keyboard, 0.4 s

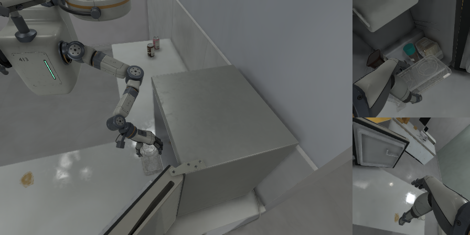R -523 387 443, 0 100 0, 15 0 -99, 96, tips 15 -12 123, 21 106 124, 4 106 125, -13 107 122, -28 104 102. L -88 779 439, 11 98 -18, -98 8 -16, 77, tips 16 -1 124, 21 -94 126, 4 -93 125, -13 -90 122, -28 -98 106. Camera 1007, 4 76 65, 100 -5 0

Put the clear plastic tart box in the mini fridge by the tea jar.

L> d37 f74 w12 q1 x15
